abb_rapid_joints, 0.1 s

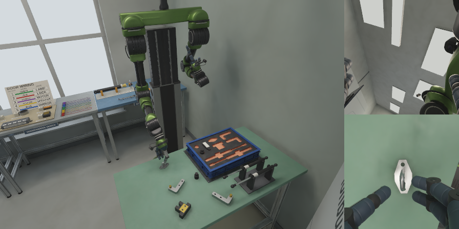R joints 2 -13 99 18 -45 150, 461 -216 71, 9 -3 -100, -94 -33 -7, 28, tips 0 -23 145, 12 22 147, -12 21 147. L joints -3 -49 141 158 -105 2, 182 126 638, 37 -37 85, -92 -9 37, 126, tips 0 75 145, 12 -74 147, -12 -74 147. Torso joints 782. Base. Camera 1339 -395 930, -82 25 -51, 33 94 -7
T_ROB_R: MoveAbsJ [2.2,-12.5,98.6,17.6,-44.6,149.6], vmax, fine, tool0;
T_ROB_R: g_MoveTo 27.7;
T_ROB_R: Set_thumb [0.0,-23.2,145.3];
T_ROB_R: Set_index [11.5,21.8,146.6];
T_ROB_R: Set_middle [-11.5,21.3,146.8];
T_ROB_L: MoveAbsJ [-3.1,-49.3,140.9,158.2,-105.3,1.5], vmax, fine, tool0;
T_ROB_L: g_MoveTo 126.1;
T_ROB_L: Set_thumb [0.0,75.2,145.4];
T_ROB_L: Set_index [11.5,-74.1,146.5];
T_ROB_L: Set_middle [-11.5,-74.1,146.5];
Set_torso [781.6];
Set_base [0.0,0.0,0.0];

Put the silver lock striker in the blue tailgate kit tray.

T_ROB_R: MoveAbsJ [2.7,-9.8,95.1,16.6,-47.2,153.5], vmax, fine, tool0;
T_ROB_R: g_MoveTo 26.6;
T_ROB_R: Set_thumb [0.0,-21.3,145.3];
T_ROB_R: Set_index [11.5,19.9,146.6];
T_ROB_R: Set_middle [-11.5,19.0,146.8];
